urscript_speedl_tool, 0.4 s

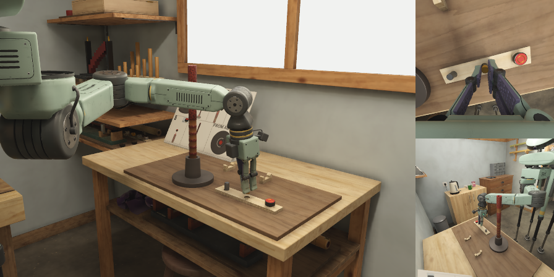R 114 387 962, 13 99 8, 51 0 -86, 13. Base. Camera 1190, 0 25 97, 100 0 0

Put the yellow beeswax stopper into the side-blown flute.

speedl(in_tool([0.025, -0.034, -0.214, 0.00, 0.00, 0.00]), a=5)
rq_move(238)
set_base([0.000, 0.000, 0.000])
